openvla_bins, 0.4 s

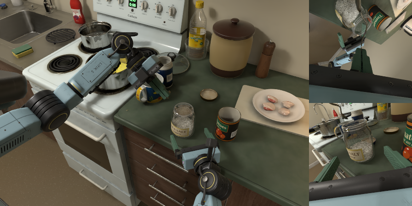R 120 111 844, -21 -54 82, 98 -18 13, 110. L 35 -28 806, 66 74 7, 70 -59 -40, 1. Camera 700, -5 -74 -67

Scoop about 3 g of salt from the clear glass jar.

128 127 129 128 128 128 255 137 117 107 81 132 92 0
